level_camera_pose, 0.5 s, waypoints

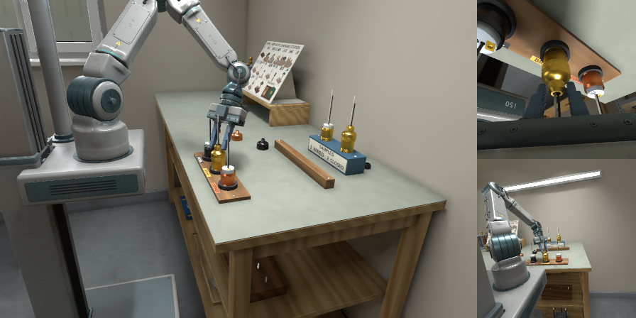R -53 332 895, -25 87 -43, 87 1 -49, 30. Base. Camera 432, 1 39 92, 100 -2 0
R487583474475587457587501451030 B500500500

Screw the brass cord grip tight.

R487584473460587470561500421014
